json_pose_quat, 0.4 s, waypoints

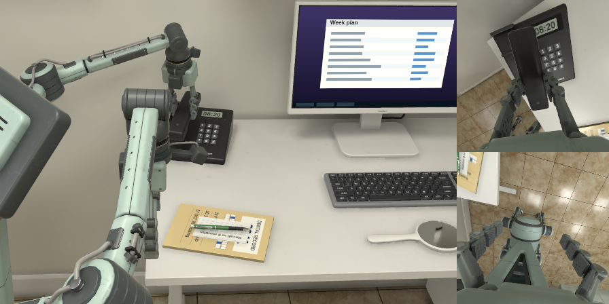R 400 -4 274, 0 0 -100, 0 -100 0, 116. L 461 703 127, 8 24 -97, 95 -32 0, 38. Camera 448 -866 971, 7 85 -53, 100 -7 3
{"right": {"position": [0.400, -0.004, 0.274], "rotation": [0.000, -1.000, 0.000, 0.000], "gripper": 0.116}, "left": {"position": [0.461, 0.703, 0.127], "rotation": [0.074, -0.806, -0.579, -0.101], "gripper": 0.038}}

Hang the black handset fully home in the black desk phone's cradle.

{"left": {"position": [0.435, 0.726, 0.109], "rotation": [0.093, -0.765, -0.628, -0.105], "gripper": 0.029}}
